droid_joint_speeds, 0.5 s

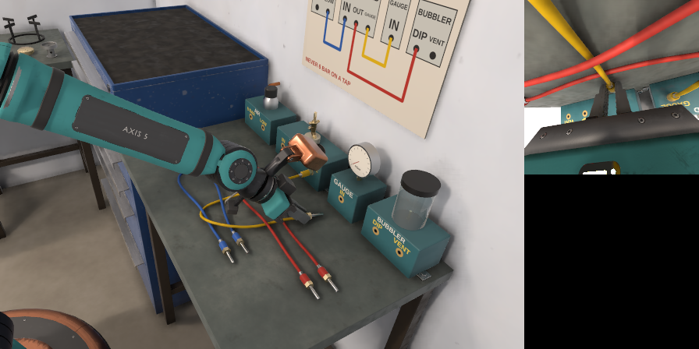R joints 16 0 123 -21 12 24, 720 -209 17, 67 -27 -70, 37 93 0, 13. Camera 232 -662 606, 51 62 -59, 79 -61 4

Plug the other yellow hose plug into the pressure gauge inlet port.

[0.06, -0.03, -0.06, 0.77, 0.06, -0.91, 1.00]
